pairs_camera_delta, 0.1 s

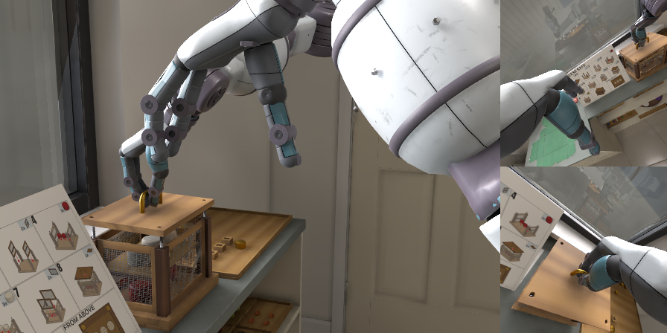R -188 59 1185, 6 95 32, -90 -8 43, 0, tips 22 55 152, 33 67 154, 9 65 154. L -27 -21 678, 0 98 22, 94 7 -32, 119, tips 21 14 152, 30 -130 154, 6 -130 154. Base. Camera 543, 0 -97 -23

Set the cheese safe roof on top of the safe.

R: position x=+0 y=-1 z=+0 rotation rx=+1.1 ry=+0.0 rz=+0.1 thumb thumb_x=+1 thumb_y=+12 thumb_z=-5 index index_x=-2 index_y=-5 index_z=-2 middle middle_x=-1 middle_y=-7 middle_z=-4 | L: position x=+0 y=+0 z=+0 | base forward=+0 left=+0 turn_left=+0.0
